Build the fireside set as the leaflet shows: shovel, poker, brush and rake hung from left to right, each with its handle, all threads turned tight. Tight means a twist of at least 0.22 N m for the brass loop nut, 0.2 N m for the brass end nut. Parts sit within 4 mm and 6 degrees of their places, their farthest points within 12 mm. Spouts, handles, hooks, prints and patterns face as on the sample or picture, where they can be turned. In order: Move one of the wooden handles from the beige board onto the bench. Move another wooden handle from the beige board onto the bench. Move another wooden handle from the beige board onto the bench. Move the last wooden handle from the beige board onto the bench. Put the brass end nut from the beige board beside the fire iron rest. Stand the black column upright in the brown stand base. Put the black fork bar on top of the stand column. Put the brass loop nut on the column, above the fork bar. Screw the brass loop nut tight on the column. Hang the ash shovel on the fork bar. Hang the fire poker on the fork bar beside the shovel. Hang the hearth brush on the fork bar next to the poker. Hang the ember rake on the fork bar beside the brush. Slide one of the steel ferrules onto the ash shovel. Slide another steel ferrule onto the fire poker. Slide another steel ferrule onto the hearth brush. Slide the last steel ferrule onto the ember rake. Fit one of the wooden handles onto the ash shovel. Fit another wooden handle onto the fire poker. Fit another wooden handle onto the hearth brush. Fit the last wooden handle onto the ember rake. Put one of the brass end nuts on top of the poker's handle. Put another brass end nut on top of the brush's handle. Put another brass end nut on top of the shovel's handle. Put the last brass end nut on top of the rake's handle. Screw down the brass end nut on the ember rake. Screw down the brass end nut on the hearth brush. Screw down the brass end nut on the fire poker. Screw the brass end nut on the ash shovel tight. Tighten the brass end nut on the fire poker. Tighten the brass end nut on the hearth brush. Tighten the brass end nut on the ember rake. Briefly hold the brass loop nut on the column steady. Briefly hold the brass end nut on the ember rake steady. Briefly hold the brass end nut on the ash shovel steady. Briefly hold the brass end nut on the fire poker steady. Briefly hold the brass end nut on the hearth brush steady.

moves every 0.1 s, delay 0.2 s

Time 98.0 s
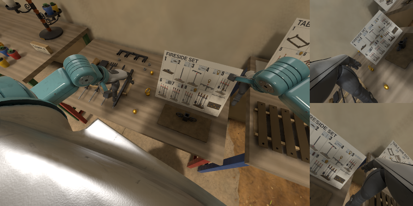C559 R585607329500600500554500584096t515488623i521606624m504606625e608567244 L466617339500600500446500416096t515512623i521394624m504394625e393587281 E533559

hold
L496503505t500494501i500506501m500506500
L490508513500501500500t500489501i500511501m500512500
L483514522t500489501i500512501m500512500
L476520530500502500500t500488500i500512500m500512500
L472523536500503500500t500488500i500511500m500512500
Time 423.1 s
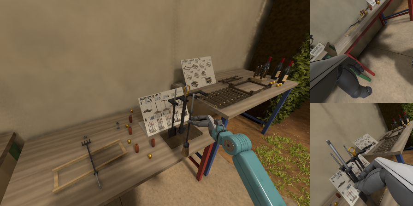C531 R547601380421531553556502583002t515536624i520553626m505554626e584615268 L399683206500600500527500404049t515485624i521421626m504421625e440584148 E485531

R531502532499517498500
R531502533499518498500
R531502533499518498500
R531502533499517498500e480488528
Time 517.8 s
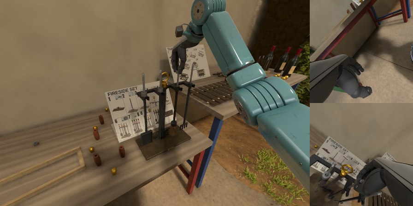C531 R526541386501600501467499595014t515531624i522560625m505561625e563540317 L404681190500600500527500404049t515485624i521421626m504421625e455585146 E485531

R500521501
R500515501t501510497i499493498m500496498
R500508500t500504499i500498499m500499499
Rt500499500i500501500m500501500
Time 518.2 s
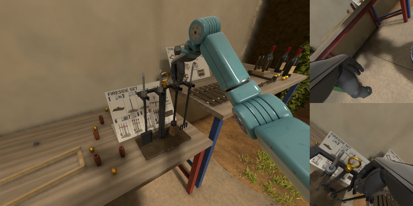C531 R526553387501600501467499595014t515531624i522560625m505561625e565550317 L404681190500600500526500404049t515485624i521421626m504421625e455585146 E485531

Rt500499500i500502500m500501500
Rt500499500i500502500m500502500
Rt500498500i500502500m500503500
Rt500495500i500506500m500506500
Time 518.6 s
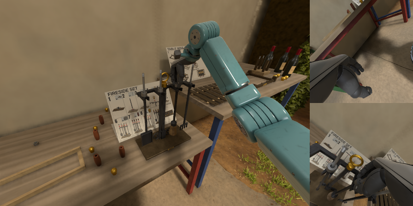C531 R526555387501600501467499595018t515529624i522562625m504562625e566551317 L404681190500600500526500404049t515485624i521421626m504421625e455585146 E485531

Rt500492500i500509500m500508500
Rt500494500i499507500
Ri499504500m500504500
hold
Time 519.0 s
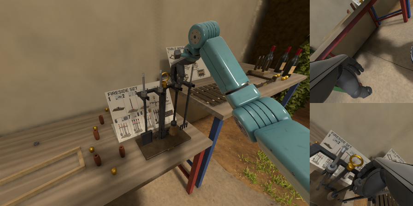C531 R526555387501600501467499595028t515525624i522568625m504568625e566551317 L404681190500600500527500404049t515485624i521421626m504421625e455585146 E485531

hold
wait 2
R500489500
R500477500
R500463499
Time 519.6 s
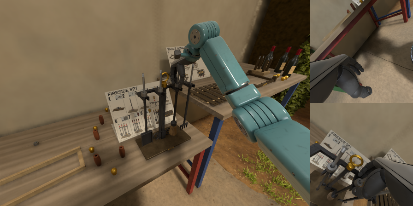C531 R526555387501600501467499595035t515522624i521572625m504572625e566551317 L404681190500600500527500404049t515485624i521421626m504421625e455585146 E485531

R499454499
R500450499
R499453498t500498500i500502500m500502500
R500463499
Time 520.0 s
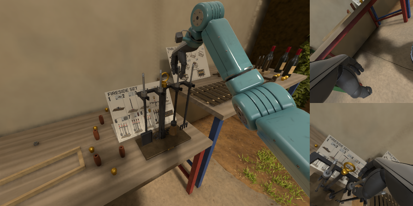C531 R526541386500600501467500594035t515522624i521572625m504572625e562540317 L404681190500600500526500404049t515485624i521421626m504421625e455585146 E485531

R500475500t500498500
R500488500
R500496500
hold
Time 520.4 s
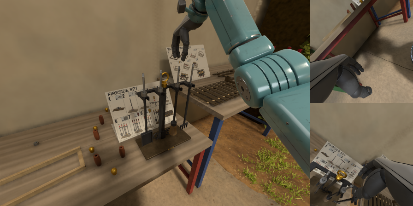C531 R526525386500600500467500594039t515520624i521574625m504574625e557523314 L404681190500600500527500404049t515485624i521421626m504421625e455585146 E485531

hold
B501500501
B504500509
B509501523
B515502539
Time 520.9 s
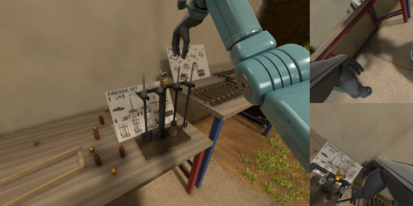C531 R526524386501600501467499594039t515520624i521574625m504574625e556522314 L404681190500600500527500404049t515485624i521421626m504421625e455585146 E485531

B520503553
B524503562
B526503567
B525503567
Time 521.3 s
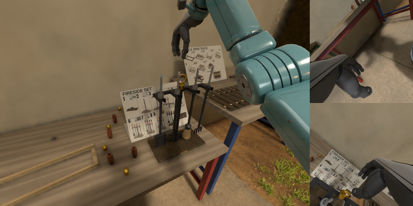C531 R526524386500600501467499594039t515519624i521574625m504574625e556522314 L404681190500600500527500404049t515485624i521421626m504421625e455585146 E485531

B523503563
B520503555
B516502542
B511501527
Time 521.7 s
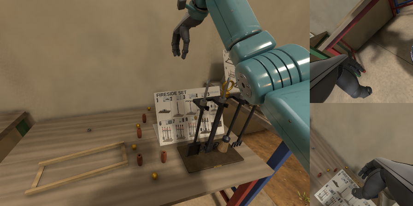C531 R526524386501600501467500594039t515519624i521574625m504574625e556522313 L404681190500600500527500404049t515485624i521421626m504421625e455585146 E485531

B505500512
B507498509
B518494519
B533490535
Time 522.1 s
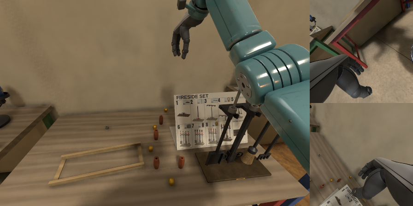C531 R526524386501600501467500595039t515519624i521574625m504574625e556522313 L404681190500600500526500404049t515485624i521421626m504421625e455585146 E485531

B545487548
B553485557
B557485561
B557485562
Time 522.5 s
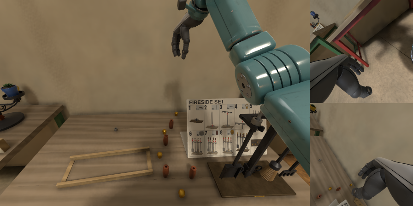C531 R526524386501600501467499595039t515519624i521574625m504574625e556522314 L404681190500600500527500404049t515485624i521421626m504421625e455585146 E485531

B554485559
B547487552
B537490540
B524493527
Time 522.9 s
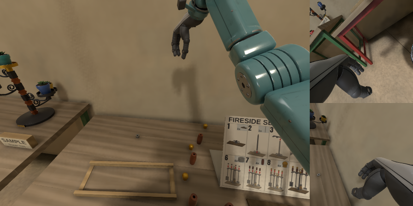C531 R526524386501600500467500594039t515519624i521574625m504574625e556522313 L404681190500600500527500404049t515485624i521421626m504421625e455585146 E485531

B511497513
hold
hold
hold
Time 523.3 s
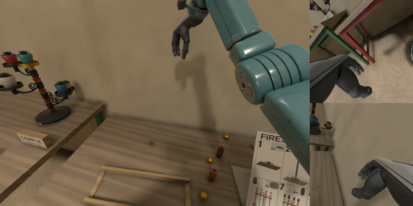C531 R526524386501600500467500595039t515519624i521574625m504574625e556522313 L404681189500600500527500404049t515485624i521421626m504421625e455584145 E485531

hold
hold
hold
R497510500500498500500
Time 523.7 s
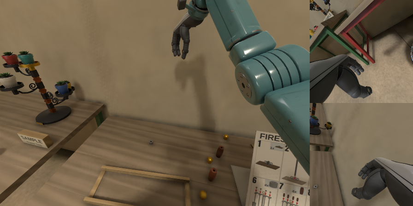C531 R526524386501600501467500595039t515519624i521574625m504574625e556522314 L404681190500600500527500404049t515485624i521421626m504421625e455585146 E485531

R494522499500496500500
R490536499500494500500
R488544499500493500500
R486550499499492500500
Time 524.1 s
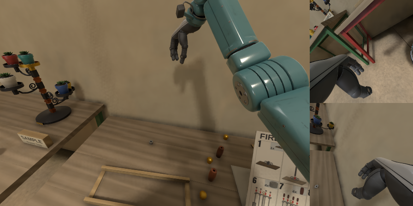C531 R524530386501600501464499593039t515519624i521574625m504574625e557527315 L404681190500600500526500404049t515485624i521421626m504421625e455585146 E485531

R485551498499491500500
R485551498500491500500
R486551498500491500500
R485551499499492501500
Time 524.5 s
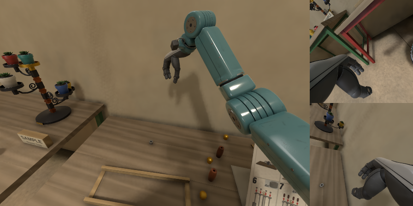C531 R518551385501600501453500588039t515519624i521574625m504574625e560545318 L404681190500600500526500404049t515485624i521421626m504421625e455585146 E485531

R485551499499492501500
R485551498500491500500
R485552498500491500500
R485552499500491500500
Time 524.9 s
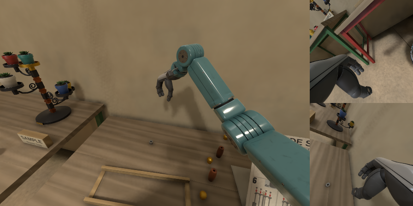C531 R512573384500600500442500582039t515519624i521574625m504574625e561561316 L404681190500600500526500404049t515485624i521421626m504421625e455585146 E485531

R485551499500491500500
R486551498500491500500
R486551498500492500500
R485551498500492501500
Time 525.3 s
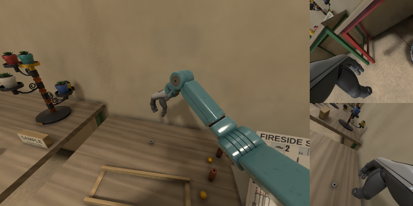C531 R505595384501600500432500573040t515519624i521574625m504574625e560572313 L404681190500600500527500404049t515485624i521421626m504421625e455585146 E485531

R485551499500492501500
R486549499500492500500
R488545499500492500500
R490535499500494500500
